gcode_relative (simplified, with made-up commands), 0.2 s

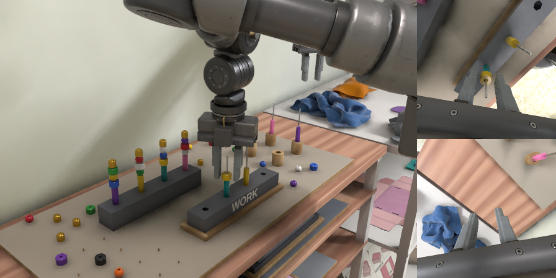R 519 -239 188, 0 0 -100, 58 81 0, 30. L 421 275 107, 0 0 -100, -91 -41 0, 29. Base. Camera -70 906 521, 60 -70 -39, -76 -65 0

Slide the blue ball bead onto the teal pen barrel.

T2 G91 G1 X0.1 Y0.1 Z10.8 A0.0 B0.0 C0.0 S33.9
